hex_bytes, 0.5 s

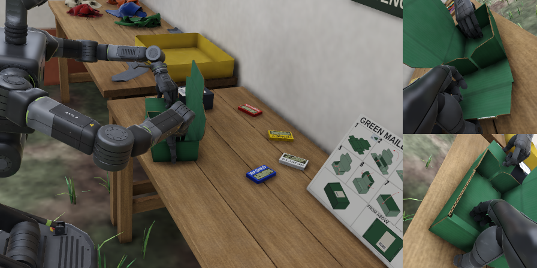R -31 833 1339, 7 100 -3, -20 4 98, 80, tips 15 3 125, 20 100 124, 5 95 124, -12 91 121, -28 92 108. L -83 811 1656, 7 99 -13, -49 15 86, 29, tips 16 -16 107, 16 -77 107, 6 -43 74, -10 -40 66, -21 -39 59. Base. Camera 851, 4 49 87, 100 -9 0

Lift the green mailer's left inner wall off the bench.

8008008008008008002BC7FA7F17FF80180C80080180C800800800800800800800909462540800800800B337F38067F7800800800800800800800800800800800800800800800
